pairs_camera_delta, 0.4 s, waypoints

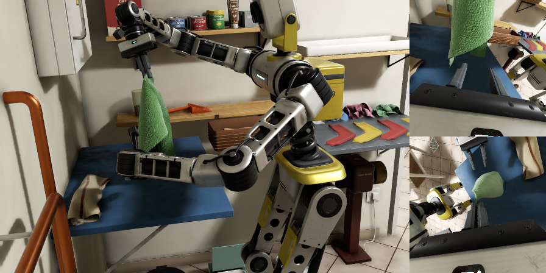R -184 -197 1326, 30 95 4, -93 28 25, 3. L -152 70 1264, 20 0 98, 98 0 -20, 48. Base. Camera 588, -5 -95 -31

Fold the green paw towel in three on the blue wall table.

R: position x=+0 y=+0 z=+0 rotation rx=-0.1 ry=+0.0 rz=-0.1 grip=+1 | L: position x=-21 y=+9 z=+18 rotation rx=+4.0 ry=+10.7 rz=+3.1 | base forward=+0 left=+0 turn_left=+0.0
